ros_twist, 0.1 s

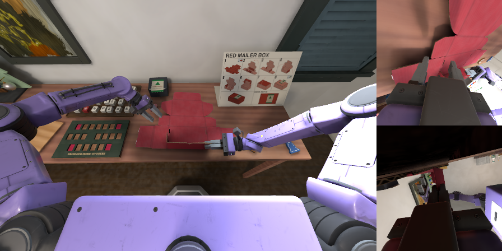R 360 -92 797, 5 97 -22, -100 6 3, 7. L 513 174 816, -16 -54 -83, 12 -84 53, 50. Base. Head 0 58. Camera 119 0 1363, 53 0 -85, 0 -100 0

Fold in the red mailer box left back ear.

right_twist: {linear: {x: 0.000, y: 0.000, z: 0.000}, angular: {x: 0.00, y: 0.00, z: 0.00}}
right_gripper: {position: 0.000}
left_twist: {linear: {x: 0.032, y: -0.050, z: -0.155}, angular: {x: -0.16, y: -0.01, z: -0.01}}
left_gripper: {position: 0.050}
cmd_vel: {linear: {x: 0.000, y: 0.000}, angular: {z: 0.00}}
head: {pan: 0.00, tilt: 0.00}
